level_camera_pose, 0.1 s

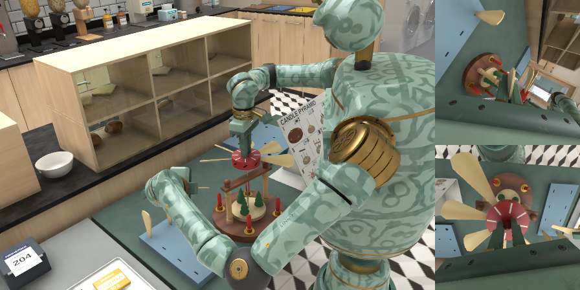R 47 585 1024, 1 100 0, -48 0 -88, 17. L -122 632 910, 21 57 80, 8 -82 56, 2. Base. Camera 853, -3 48 88, 100 7 0
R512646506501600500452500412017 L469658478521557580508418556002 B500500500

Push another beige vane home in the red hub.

R512646506501600500452500412000 L474656480529549583495415552000
